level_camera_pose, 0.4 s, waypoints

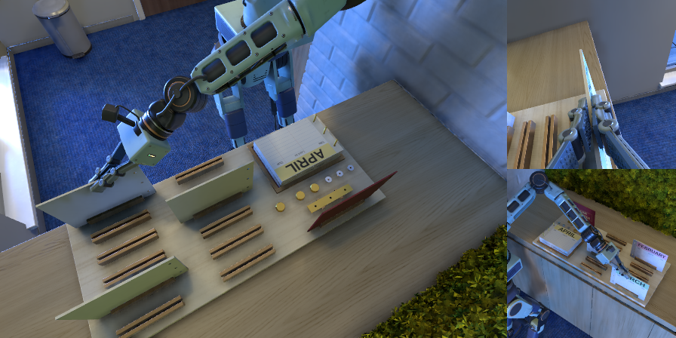R -323 531 258, -73 55 -41, -49 0 87, 3. Base. Camera 687, 2 87 49, 100 -3 0
R419633314427555459451500587003 B500500500

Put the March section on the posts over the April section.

R421623315427555460451499587000
